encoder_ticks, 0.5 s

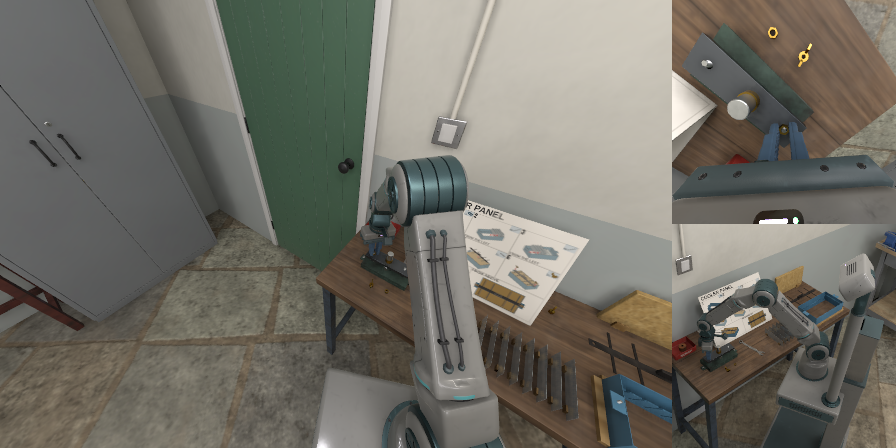R joints -21 38 -9 99 9 44 163, 573 131 70, -1 0 -100, -41 91 1, 14. Torso joints 493. Base. Camera 5 166 711, 72 14 -67, 19 -98 0
1807,2481,1940,3172,2148,2550,3903,14,493,0,0,2048

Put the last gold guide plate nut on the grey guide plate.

1783,2484,1905,3172,2181,2552,3955,7,493,0,0,2048
